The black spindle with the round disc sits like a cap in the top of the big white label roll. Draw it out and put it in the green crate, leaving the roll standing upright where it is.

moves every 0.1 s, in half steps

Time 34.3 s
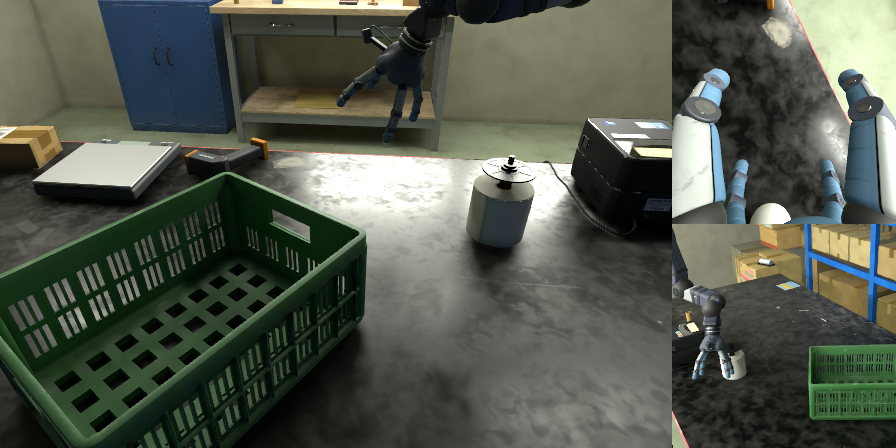C534 R523586486465589527592529525150t500414647i586500647m500586647r414500647e604524474

hold
Ri503500499r497500499
Ri511500495r489500495
Ri517500491r483500491
Ri521500487r479500487
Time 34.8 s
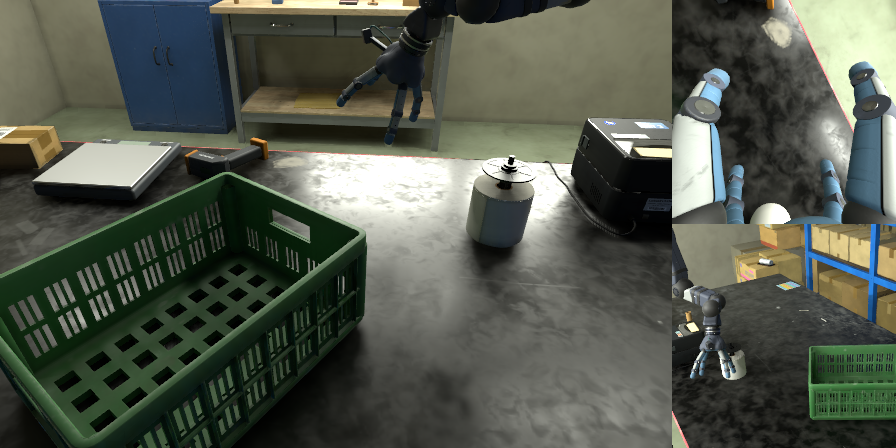C534 R523586486465589527592529525150t500414647i598500641m500586647r402500641e604524474

Ri516500489r484500489
Ri511500492r489500492
Ri507500495r493500495
hold
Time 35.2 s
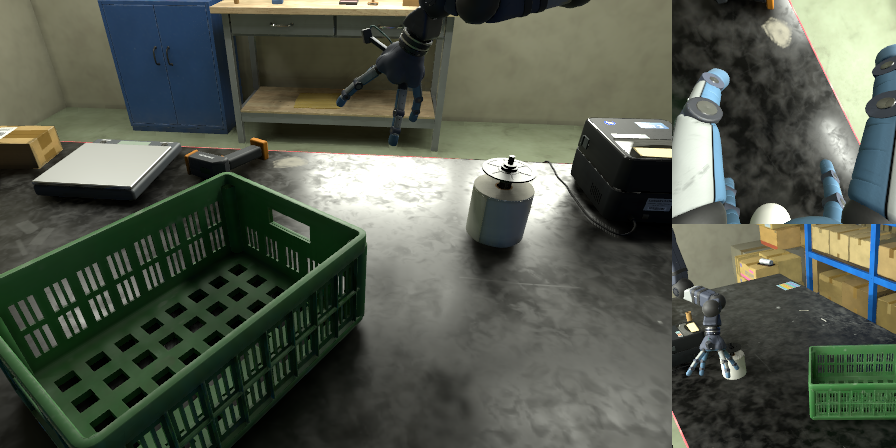C534 R523586486465589527592529525150t500414647i613500630m500586647r387500630e604524474

Ri502500498r498500498
R502500498502490500500t500504500i501500499m500496500r499500499
R504502496506474501500t500507500m500493500
R511502493510454499500t500510500m500490500
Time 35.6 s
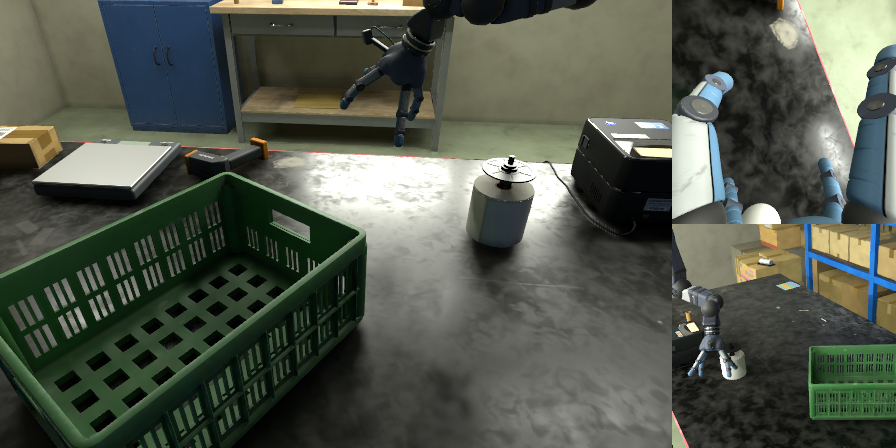C534 R523586486462589526590528534147t500418647i612500631m500581647r388500631e607524475

R516498486514438499500t500510500m500490500
R523494476516428502500t500509500m500490500
R531488469518424504500t500507500m500490500
R540482464519422506500t500505500m500489500
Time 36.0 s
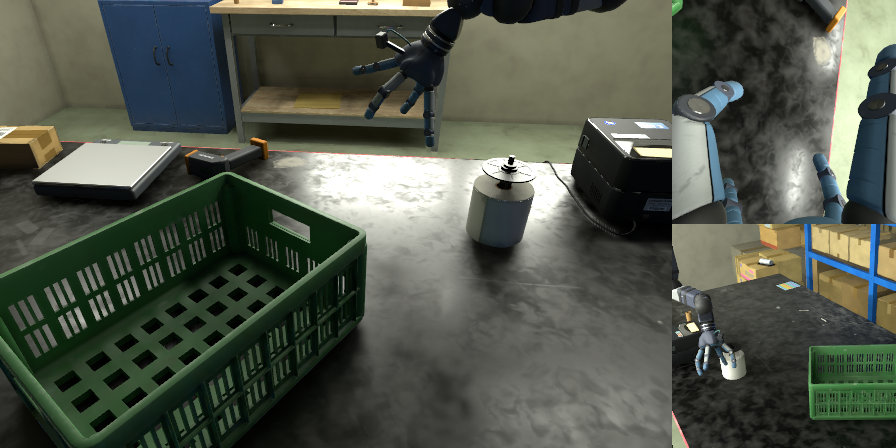C534 R529584480450586512554520582120t500431647i613500631m500567647r387500631e622527480

R549478459519422506500t500505500m500489500
R557474454519424506500t500506500m500489500
R562472448519424508500t500507500m500489500
R559472452517434510500t500508500m500489500
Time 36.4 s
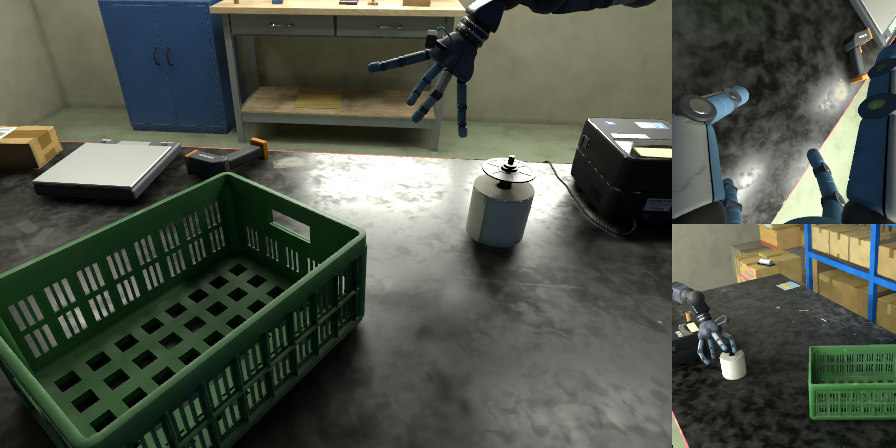C534 R541578469444582495500506600100t500439647i613500631m500554647r387500631e640525485

R550476461513448507500t500508500m500489500
R533484473510466505500t500508500m500488500
R516492486504484502500t500508500m500488500
Rt500508500m500488500
